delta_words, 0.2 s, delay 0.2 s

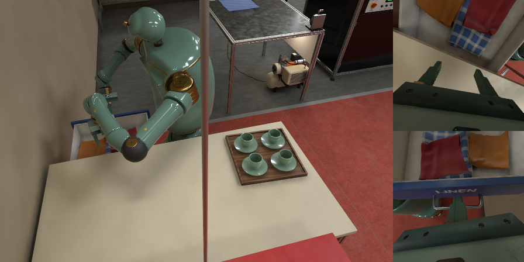R -517 1020 1212, 14 80 -59, -92 -11 -37, 0. L -422 892 880, 1 100 0, 91 -1 42, 78. Base. Camera 1774, -2 69 72, 100 2 0

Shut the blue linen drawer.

R right 2 down 3 tipnear 1 L right 1 near 3 tipaway 0
